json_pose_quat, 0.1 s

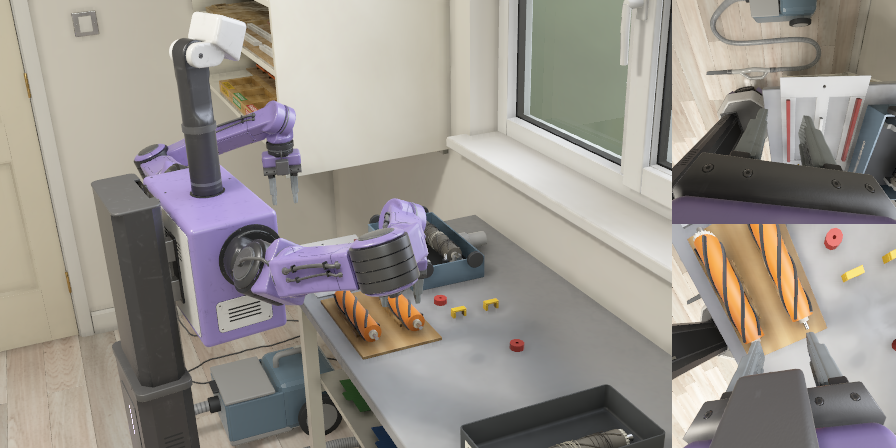R 378 -168 115, 12 31 -94, 94 -35 1, 58. L 356 381 157, 0 0 -100, 94 -33 0, 42. Base. Camera -382 -1545 964, 38 84 -40, 90 -44 -6
{"right": {"position": [0.378, -0.168, 0.115], "rotation": [0.093, -0.810, -0.562, -0.139], "gripper": 0.058}, "left": {"position": [0.356, 0.381, 0.157], "rotation": [0.000, -0.816, -0.578, 0.000], "gripper": 0.042}, "base": [0.000, 0.000, 0.000]}

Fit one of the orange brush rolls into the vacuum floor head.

{"right": {"position": [0.341, -0.105, 0.114], "rotation": [0.110, -0.758, -0.629, -0.133], "gripper": 0.060}, "left": {"position": [0.355, 0.381, 0.157]}}
